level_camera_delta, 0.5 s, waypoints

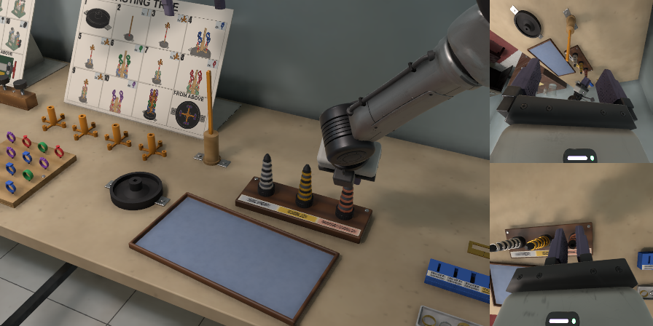R 191 557 772, 22 80 56, 93 0 -36, 17. L -98 350 1042, 10 96 -25, 92 0 38, 94. Base. Camera 670, 0 57 82, 100 0 0

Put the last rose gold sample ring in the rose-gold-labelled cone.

R500504500503500499509 L501500500 B500500500
